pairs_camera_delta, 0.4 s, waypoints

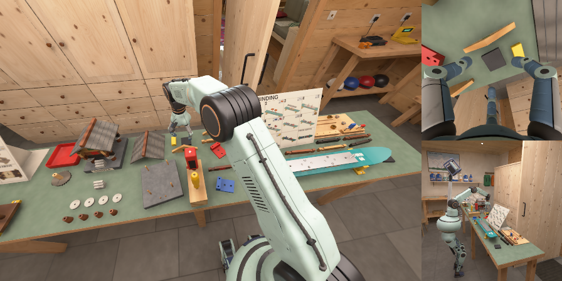R -140 -40 772, 1 63 78, -69 -56 46, 79, tips 0 -48 147, 41 24 147, -42 24 147. Base. Head -9 52. Camera 678, 0 -62 -78

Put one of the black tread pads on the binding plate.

position x=-4 y=+15 z=+41 rotation rx=+0.9 ry=+0.7 rz=+1.3 grip=+1 thumb thumb_x=+0 thumb_y=+0 thumb_z=+0 index index_x=+0 index_y=+0 index_z=+1 middle middle_x=+0 middle_y=+0 middle_z=+0 | base forward=+0 left=+0 turn_left=+0.0
